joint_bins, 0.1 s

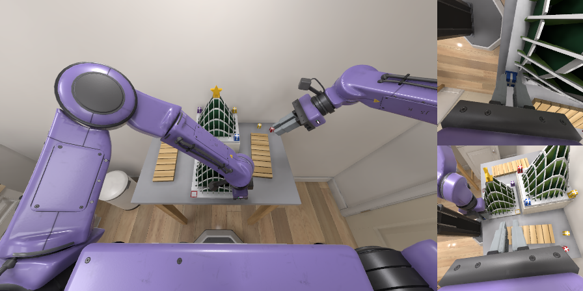R joints 159 53 20 111 1 -69 121, 458 -200 1131, 0 64 -77, 100 0 0, 13. L joints 123 -6 54 113 -57 -44 22, 309 -82 916, 0 -12 -99, 100 0 0, 18. Torso joints 796. Base. Head 0 54. Camera 123 1 1502, 58 0 -81, 1 -100 0

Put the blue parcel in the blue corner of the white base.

128 128 128 128 128 128 128 37 128 128 128 128 128 128 128 38 128 128 128 128 128 128
